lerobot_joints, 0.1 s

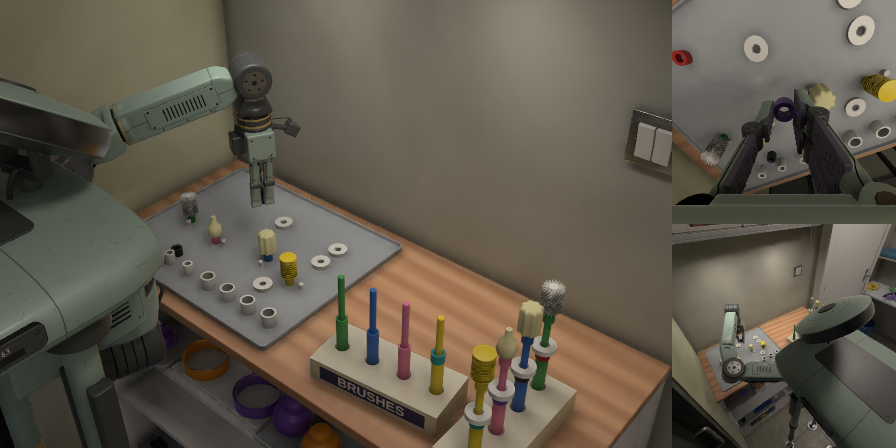R joints -73 108 72 99 69 104 -4, 670 165 122, 0 0 -100, -46 -89 0, 21. Torso joints 591. Base. Camera -240 -874 993, 60 56 -57, 67 -74 -2
{"j1.pos": -73.3, "j2.pos": 107.6, "j3.pos": 72.1, "j4.pos": 99.0, "j5.pos": 69.3, "j6.pos": 103.9, "j7.pos": -3.9, "grip.pos": 17, "t1.pos": 590.6, "forward.pos": 0.0, "left.pos": 0.0, "turn_left.pos": 0.0}

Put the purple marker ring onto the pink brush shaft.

{"j1.pos": -70.6, "j2.pos": 110.7, "j3.pos": 69.2, "j4.pos": 100.9, "j5.pos": 65.1, "j6.pos": 105.0, "j7.pos": -8.8, "grip.pos": 13, "t1.pos": 590.5, "forward.pos": -0.2, "left.pos": -0.1, "turn_left.pos": 0.0}
